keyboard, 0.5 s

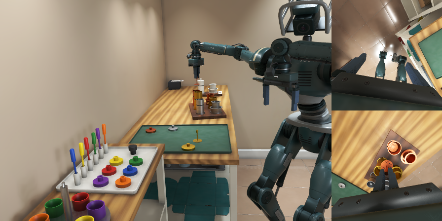R 191 302 1968, -1 100 -1, 71 2 70, 11. L 403 285 1048, 0 100 0, -53 0 85, 110. Base. Camera 536, -2 26 97, 100 7 0

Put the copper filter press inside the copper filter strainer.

R> a1 f25 w51 e3 x10
